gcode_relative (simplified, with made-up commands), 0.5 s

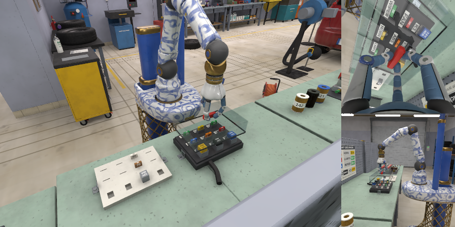R 438 0 1022, 0 0 -100, 100 0 0, 22, tips 0 -20 146, 16 8 147, -17 7 146. Base. Camera 916 -417 1450, -74 37 -56, 47 88 -4

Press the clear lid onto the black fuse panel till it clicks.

G91 G1 X0.8 Y0.1 Z-45.6 A0.8 B-1.0 C1.7 S7.2
